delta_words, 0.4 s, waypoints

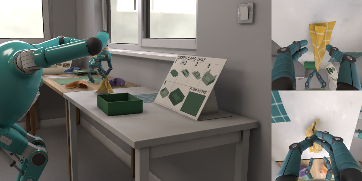R -192 231 1918, 1 100 1, -93 1 -37, 0, tips 0 -7 145, 12 5 147, -12 2 147. L -252 280 2071, 20 88 -42, 93 -3 37, 50, tips 0 34 146, 12 -33 147, -12 -33 147. Base. Camera 365, 0 17 99, 100 1 0

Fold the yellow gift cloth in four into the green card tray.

R up 5 tipleft 1 open 1t500512495i500491496m500489495 L right 2 down 3 near 6 tipnear 4 tipright 1 open 1t500500500i500501500m500500500 B500500500
